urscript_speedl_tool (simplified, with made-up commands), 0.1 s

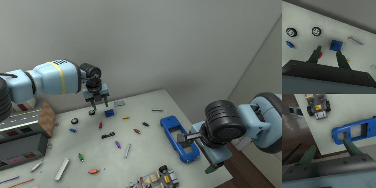R 202 451 183, 4 100 2, -31 -1 95, 90. L -215 498 456, 0 100 1, 92 -1 40, 50. Base. Head 0 42. Camera 574, 0 67 74, 100 0 0

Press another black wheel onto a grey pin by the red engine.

right: speedl(in_tool([0.174, -0.007, 0.019, 0.00, 0.00, 0.00]), a=5)
right: rq_move(46)
left: speedl(in_tool([0.091, -0.144, 0.022, 0.00, 0.00, 0.00]), a=5)
left: rq_move(139)
set_base([0.000, 0.000, 0.00])
set_head([0.00, 0.00])
